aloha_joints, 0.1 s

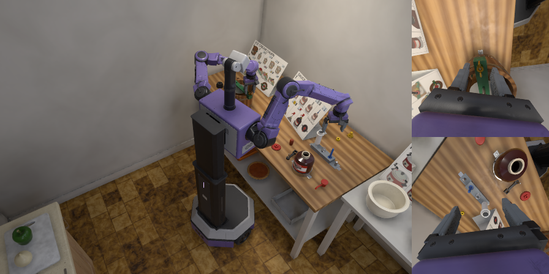R joints 155 -5 -33 98 40 -75 -66, 470 -420 1095, 0 0 -100, -76 64 0, 94. L joints 121 55 62 112 -45 -98 142, 465 223 1009, 0 0 -100, -87 49 0, 47. Torso joints 757. Base. Camera -828 -896 2335, 42 54 -73, 76 -65 -4
[2.115, 0.954, 1.075, 1.961, -0.780, -1.706, 2.483, 0.50, 2.704, -0.087, -0.574, 1.714, 0.706, -1.314, -1.159, 1.00, 0.757, 0.000, 0.000, 0.000]

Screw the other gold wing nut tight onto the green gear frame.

[2.122, 0.951, 1.066, 1.959, -0.779, -1.701, 2.519, 0.50, 2.704, -0.087, -0.574, 1.714, 0.706, -1.314, -1.159, 1.00, 0.757, 0.000, 0.000, 0.000]
